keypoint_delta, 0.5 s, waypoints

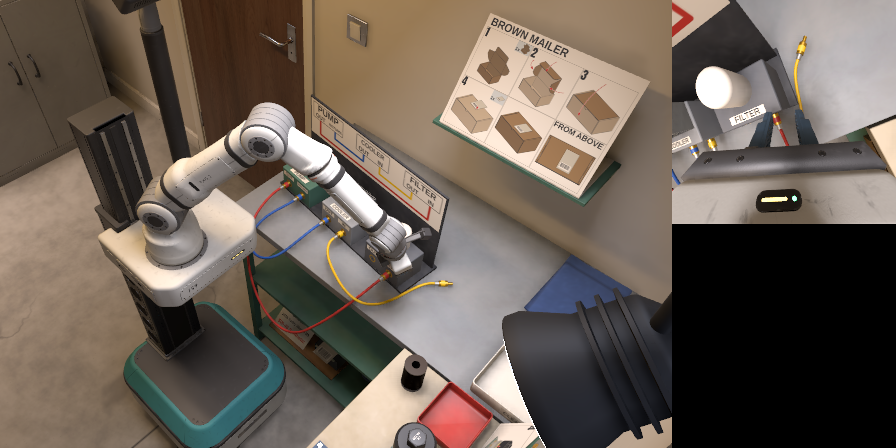R 199 1234 957, 25 92 31, 38 21 -90, 31. Base. Camera 1374, 2 75 67, 100 -2 0

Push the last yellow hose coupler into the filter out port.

R591533504509502492497501488 B500500500
